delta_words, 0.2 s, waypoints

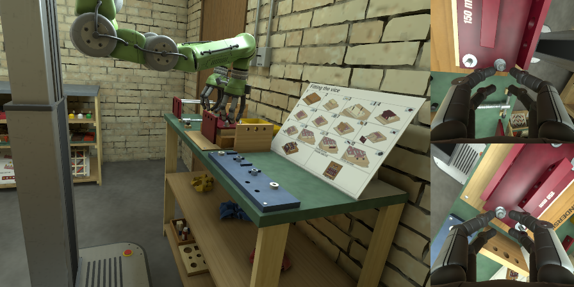R 76 188 974, -7 99 10, 50 -5 86, 22, tips 19 -20 147, 18 19 146, -18 19 146, -18 -19 147. L -5 186 1148, -18 98 -9, -85 -20 -49, 23, tips 18 20 146, 18 -19 147, -18 -19 146, -18 19 147. Base. Camera 1153, 2 29 96, 100 -8 0

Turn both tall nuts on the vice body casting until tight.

R right 1 down 7 near 3 ccw 1 open 1t500500500i500500500m500500500r500500499 L left 2 down 7 near 4 tipaway 1 ccw 10 tipleft 1 open 1t500501500i500499500m500499500r500500500 B500500500
